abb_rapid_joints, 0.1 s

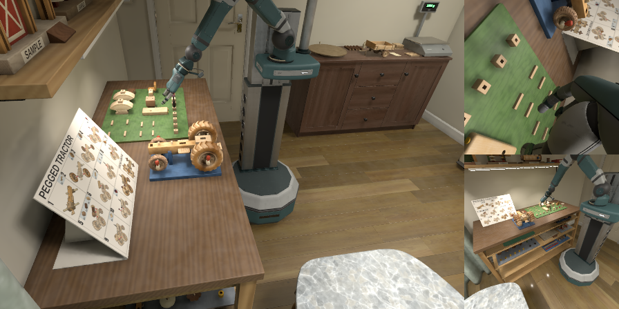R joints 75 39 107 -7 -65, 197 -591 973, -44 -47 -76, 87 -43 -23, 22, tips 15 25 124, 21 90 126, 6 34 76. Torso joints 716. Base. Camera 1473 -533 1560, -79 17 -59, 18 98 4
MoveAbsJ [74.6,39.0,106.9,-7.5,-65.2], vmax, fine, tool0;
g_MoveTo 22.0;
Set_thumb [15.0,25.0,124.4];
Set_index [20.9,89.6,125.5];
Set_middle [5.9,34.4,75.9];
Set_torso [716.2];
Set_base [0.0,0.0,0.0];

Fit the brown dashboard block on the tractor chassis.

MoveAbsJ [78.8,40.7,101.9,-3.2,-50.9], vmax, fine, tool0;
g_MoveTo 21.8;
Set_thumb [15.1,24.3,124.1];
Set_index [20.8,89.4,125.5];
Set_middle [5.1,34.4,75.2];
Set_base [0.2,0.0,0.0];
